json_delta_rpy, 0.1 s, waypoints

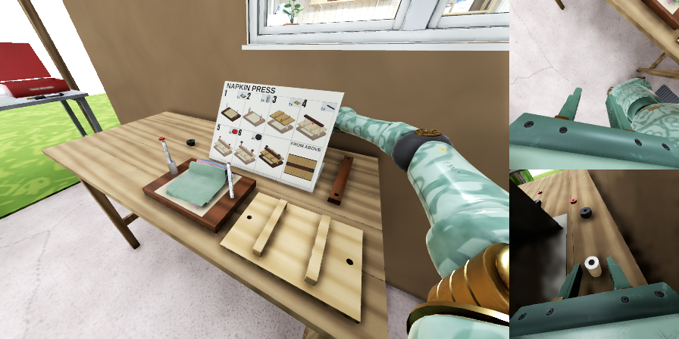R 706 -579 37, 75 33 -57, 39 -92 -1, 45. L 449 191 210, 17 0 -99, -63 -77 -11, 45. Base. Head -34 36. Camera 236 -50 367, 67 -46 -58, -57 -82 0

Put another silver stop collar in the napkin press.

{"right": {"position": {"x": 3.9, "y": 2.2, "z": -2.0}}, "left": {"position": {"x": 0.6, "y": 0.6, "z": 0.1}, "rotation": {"roll": -0.3, "pitch": -0.2, "yaw": -0.5}, "grip": 0.42}, "base": {"forward": -0.1, "left": -0.4, "turn_left": 0.0}, "head": {"pan": 0.1, "tilt": 0.0}}
